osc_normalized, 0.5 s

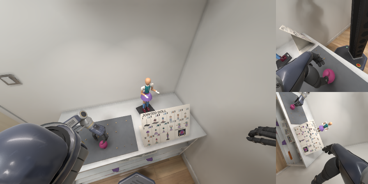R 359 -363 493, 30 -17 -94, 51 86 0, 96, tips 15 -12 123, 21 106 124, 4 106 125, -13 107 122, -28 104 102. L 254 388 114, -24 -7 -97, -27 96 0, 40, tips 15 -19 124, 24 -74 125, 6 -74 125, -10 -41 65, -21 -39 59. Base. Camera 109 30 849, 69 27 -68, 36 -93 0

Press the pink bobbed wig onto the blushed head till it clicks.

[0.000, 0.000, 0.000, 0.000, 0.000, 0.000, -1.00, 0.000, 0.000, 0.000, 0.000, 0.000, 0.000, 0.000, 0.000, 0.000, 0.000, 0.000, 0.000, 0.000, 0.000, 0.000, -0.013, 0.009, -0.034, 0.001, 0.010, -0.052, 0.16, 0.000, 0.000, 0.000, 0.000, 0.000, 0.000, 0.000, 0.000, 0.000, 0.000, 0.000, 0.000, 0.000, 0.000, 0.000, 0.000, 0.000, 0.000]
